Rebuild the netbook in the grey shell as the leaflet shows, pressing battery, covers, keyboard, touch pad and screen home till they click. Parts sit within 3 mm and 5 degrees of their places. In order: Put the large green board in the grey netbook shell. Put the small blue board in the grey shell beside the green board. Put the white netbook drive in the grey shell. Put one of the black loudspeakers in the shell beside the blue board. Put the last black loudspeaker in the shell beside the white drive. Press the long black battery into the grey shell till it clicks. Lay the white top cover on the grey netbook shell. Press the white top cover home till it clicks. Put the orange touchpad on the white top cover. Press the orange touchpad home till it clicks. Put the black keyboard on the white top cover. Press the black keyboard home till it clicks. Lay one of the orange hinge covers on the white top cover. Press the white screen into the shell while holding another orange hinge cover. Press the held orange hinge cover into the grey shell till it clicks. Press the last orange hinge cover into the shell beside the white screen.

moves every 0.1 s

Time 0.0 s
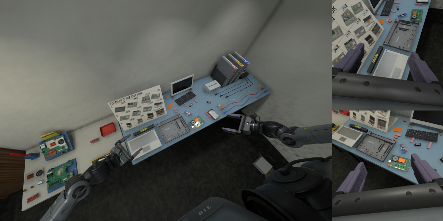C562 R593665316429557541548496588094e642550271 L454664287549554568565529430094e386614173

hold
R494502503499501500500 L496502499499498499500
R486506508497504501500 L490506498497496496500
R475511513495508502500 L483510496495492494500
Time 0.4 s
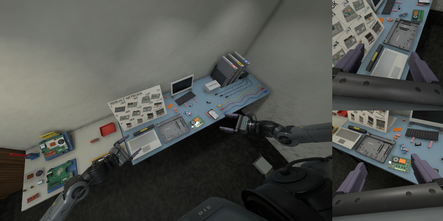C562 R589667319430557543552499586094e642551272 L451666286548554569570524432094e386613172

R465514519494511502500 L476514494493487493500
R461517522494515500500 L473517493492483493500
R460517523495518499500 L471518493492481493500
R462517523497520498500 L470518494493479494500
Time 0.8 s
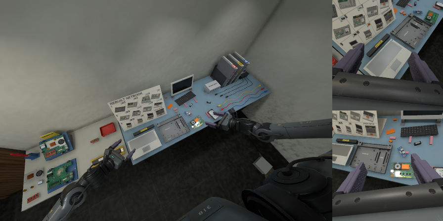C562 R572674329442561554571506570094e643562274 L439674283535558573587508452094e386611166

R462517524498521497500 L470517494494477496500
R463517524499523497500 L470517493495476497500
R464516524500525496500 L469517493497475497500
R469514520501522496500 L473515494498477498500
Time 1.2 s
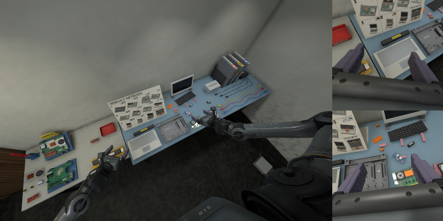C562 R555681340466564569591503542094e638584279 L425681280510562578599501486094e388612160

R477511515502517497500 L480511495499482499500
R486507510502512498500 L487507497499488500500
R492504505501507499500 L493504499500493500500
R497502503500503500500 L497502500
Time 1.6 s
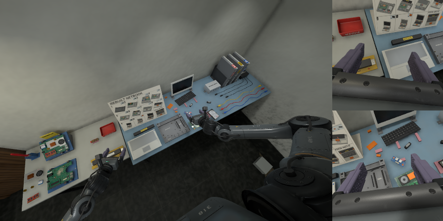C562 R550684343479563575596500527094e631599281 L420684279498563578600500503094e390615159

R499500501500501500500 L500501500500499500500
L500500500
R500500500 L500500500
hold
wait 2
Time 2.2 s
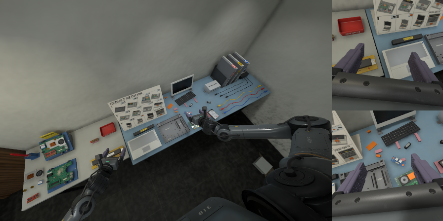C562 R550684344479563575596500526094e631599282 L420684279498563578600500503094e391615158

B505498500
B516493500
B530487500
B541482500
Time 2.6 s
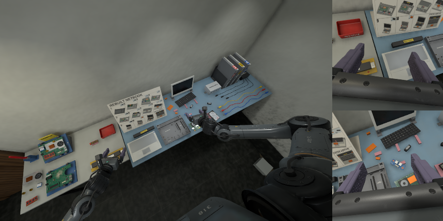C563 R549686344478563575596500528094e632601283 L420686277497563578600500504094e393617157

B547480500
B546480500
B539483500
B527489500
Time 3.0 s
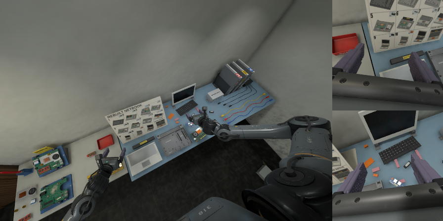C563 R549685344479563575596500527094e631601282 L419686279497563578600500504094e391617157

B512495500
hold
hold
hold
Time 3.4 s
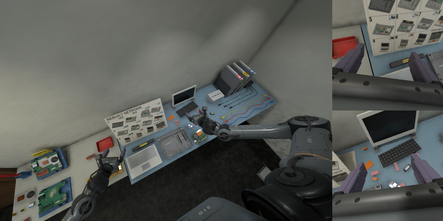C563 R555687342478563575596500528094e637601282 L426687276497563578600500504094e398618155

hold
hold
hold
R505509492498497499500
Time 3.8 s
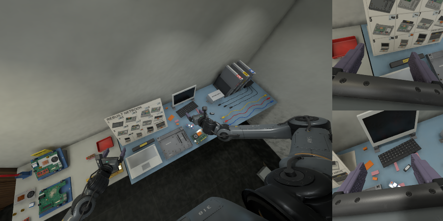C563 R555687342478563574596500528094e637601282 L425687276497563578600500504094e398618155

R511519482496494499500
R517528474495492498500
R520534468494490498500
R522537465493489497500
